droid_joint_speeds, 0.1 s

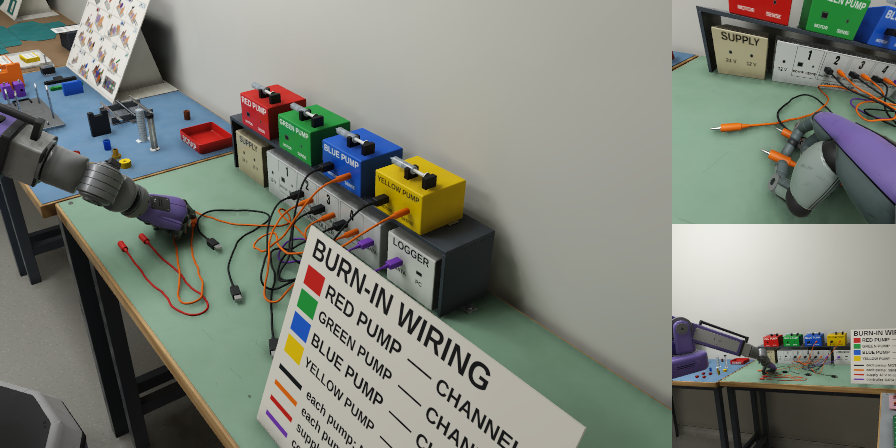R joints 10 63 36 50 -38 -37, 609 27 795, -2 44 -90, 100 4 0, 0, tips 20 37 103, 21 57 103, 7 32 76, -8 29 69, -16 30 59. Torso joints 704. Base. Camera 730 -1240 1530, 15 85 -51, 98 -18 -1

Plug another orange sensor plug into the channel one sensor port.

[0.00, 0.15, -0.042, -0.14, -0.10, 0.18, 1.00, 0.000, 0.000, 0.000, 0.000, 0.000, 0.000, 0.000, 0.000, 0.000, 0.000, 0.000, 0.000, 0.000, 0.000, 0.000, 0.001, 0.000, 0.000, 0.00]
